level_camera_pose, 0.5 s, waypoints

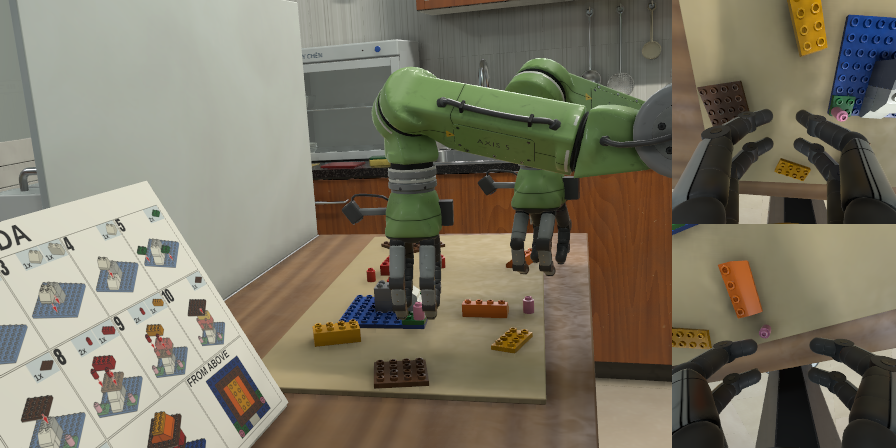R 278 298 1016, 0 100 0, 49 0 87, 51, tips 18 -34 133, 18 34 133, -18 34 133, -18 -34 133. L 83 296 894, -1 100 1, 22 -1 97, 24, tips 18 20 147, 18 -20 147, -18 -20 146, -18 20 147. Base. Camera 366, -2 20 98, 100 8 0
R569574504500600500549500587051t500500500i500500500m500500500r500500500 L521574473499600501522499597024t500500500i500500500m500500500r500500500 B500500500

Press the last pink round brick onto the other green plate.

R567582499500600500534500594051 L514576454500600500507500600024
